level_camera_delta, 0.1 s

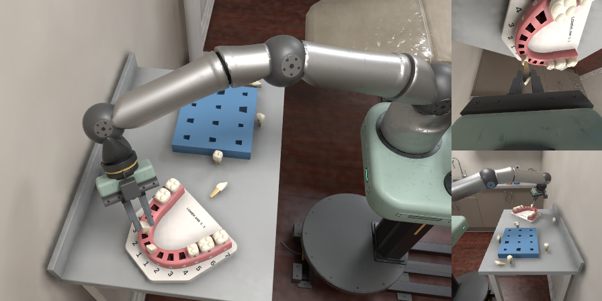R -171 775 360, 25 82 -51, 91 -1 42, 17. Base. Camera 904, 0 82 57, 100 0 0

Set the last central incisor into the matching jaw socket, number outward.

R494516492497500500497 B500500500
